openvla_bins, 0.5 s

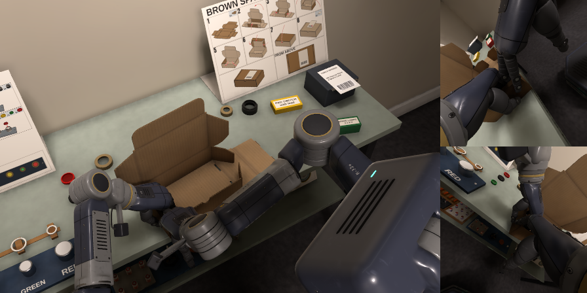R -99 224 1010, -1 62 78, -56 -65 51, 96, tips 15 -12 123, 21 111 122, 2 105 126, -13 107 122, -28 105 102. L -143 184 1079, 9 62 78, -91 37 -19, 2, tips 17 -35 123, 20 -53 126, 4 -51 124, -12 -56 120, -27 -48 108. Base. Camera 1758, -2 -65 -76

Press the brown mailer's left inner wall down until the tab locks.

128 128 128 128 128 128 255 128 128 128 128 124 129 130 129 128 128 128 128 128 128 128 127 125 125 130 128 127 0 126 151 140 128 113 135 127 121 131 128 128 128 128 128 128 128 128 128
